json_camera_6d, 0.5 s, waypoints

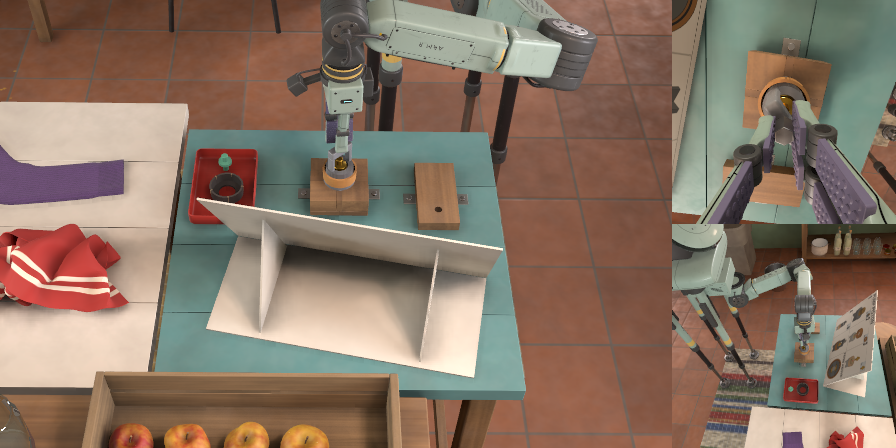R 7 -141 1530, -2 64 77, -15 -76 63, 13. Camera 1225, 1 -64 -77
{"arm": {"position": [0.007, -0.141, 1.530], "rotation": [-0.989, 0.103, -0.110, -0.149, -0.761, 0.632], "gripper": 0.013}}

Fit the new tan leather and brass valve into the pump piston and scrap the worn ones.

{"arm": {"position": [0.007, -0.141, 1.530], "rotation": [-0.614, -0.614, 0.496, 0.789, -0.463, 0.402], "gripper": 0.006}}
